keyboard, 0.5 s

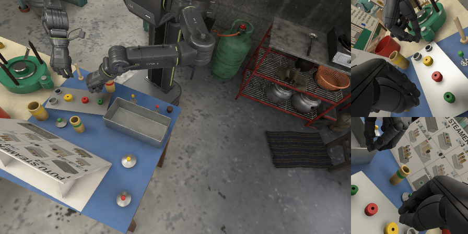R -346 656 571, 0 100 0, 6 0 -100, 0, tips 13 35 105, 20 43 106, 5 43 106, -8 33 55, -18 33 50. L -220 657 509, -1 100 -1, 100 1 6, 0, tips 13 -35 105, 20 -44 106, 5 -43 106, -9 -34 56, -18 -33 50. Base. Camera 805, 12 84 52, 99 -14 0

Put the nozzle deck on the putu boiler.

R> a28 f49 s19 q9 z12 thumb 0 -11 2 index 0 12 1 middle 0 12 0 L> a18 f49 w21 q10 z11 thumb -1 15 1 index 0 -9 0 middle 0 -12 1
